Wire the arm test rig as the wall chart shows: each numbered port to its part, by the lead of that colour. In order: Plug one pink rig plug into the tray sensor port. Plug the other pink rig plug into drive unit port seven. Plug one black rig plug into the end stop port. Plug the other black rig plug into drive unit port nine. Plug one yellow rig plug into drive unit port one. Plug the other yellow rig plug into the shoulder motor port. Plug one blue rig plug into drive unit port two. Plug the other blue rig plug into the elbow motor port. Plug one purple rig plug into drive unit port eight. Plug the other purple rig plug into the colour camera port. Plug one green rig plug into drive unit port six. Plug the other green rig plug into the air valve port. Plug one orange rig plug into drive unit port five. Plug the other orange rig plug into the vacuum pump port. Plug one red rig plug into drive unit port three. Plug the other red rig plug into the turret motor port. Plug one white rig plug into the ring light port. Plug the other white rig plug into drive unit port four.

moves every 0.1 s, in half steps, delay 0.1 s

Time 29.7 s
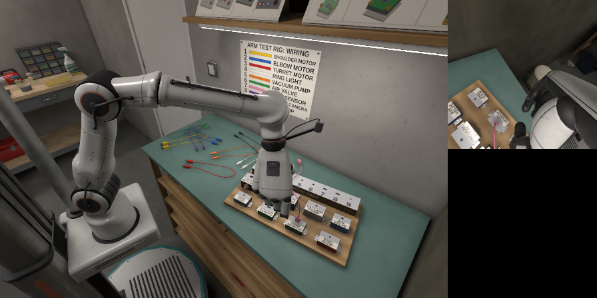C537 R540634364527593523477530407012t524543655i525590656m509562606r486557594l469555585e423546376

R497476504459478512500
R499458503468484508500
R498446501482492505500
R498446501
R497458499498500501500
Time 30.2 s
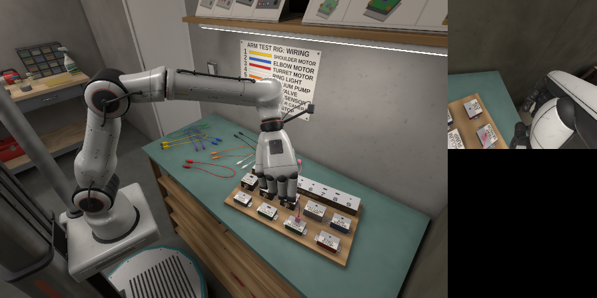C537 R539624364518598499491501400012t524543655i525590656m509562606r486557594l469555585e425547381

R497470499
R497484499
hold
hold
hold
B499501500
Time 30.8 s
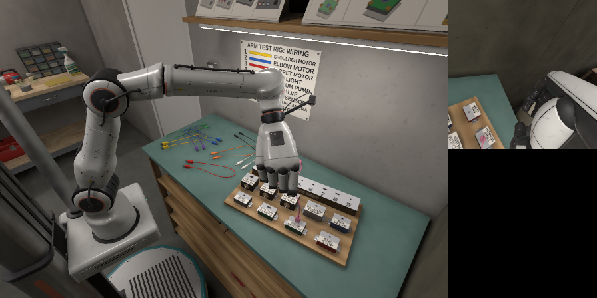C537 R539619364517599498491500400012t524543655i525590656m509562606r486557594l469555585e424547381

B491504500
B478511500
B465517500
B458520499
R496496500 B459520499
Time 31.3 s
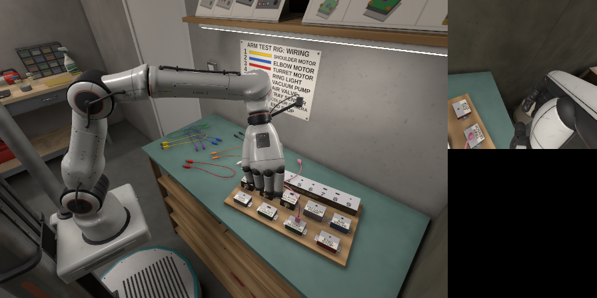C537 R527619363517599498491500400012t524543655i525590656m509562606r486557594l469555585e414547381

B468516500
B481509500
hold
hold
hold
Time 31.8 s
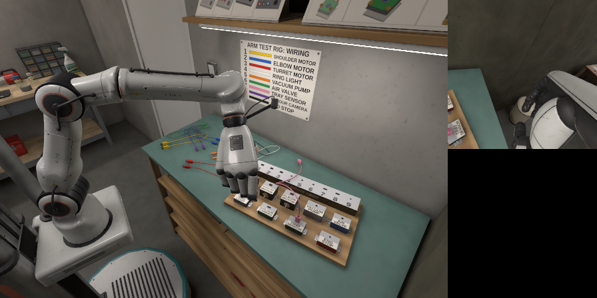C537 R513618361518598498491500400012t524543655i525590656m509562606r486557594l469555585e399547379

hold
hold
R497480499
R498460501
R500442504500498500500
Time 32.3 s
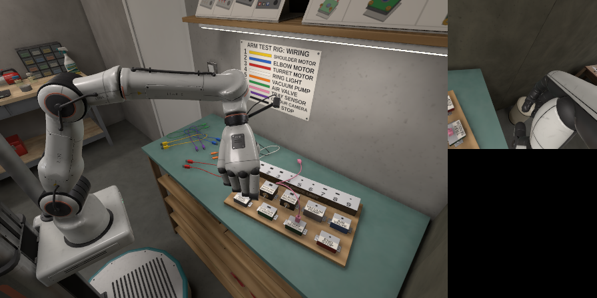C537 R514616361517598498491500400012t524543655i525590656m509562606r486557594l469555585e399547379

R508440512504492503500
R527472535511478508500
R548518558517462511500
R561548574519454510500
R563556582520450508500
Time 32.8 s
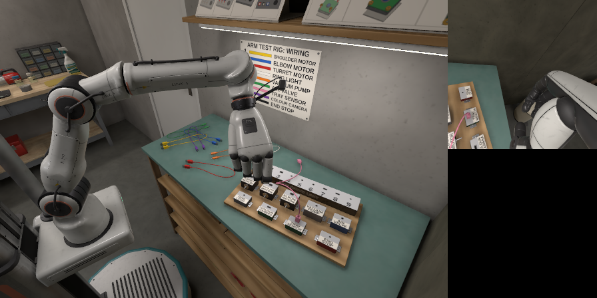C537 R521610371509599509511508401012t524543655i525590656m509562606r486557594l469555585e403549380

R561558588522450504500
R561556588523450501500
R561552588521450498500
R560550590521450493500
R561546592523450488500
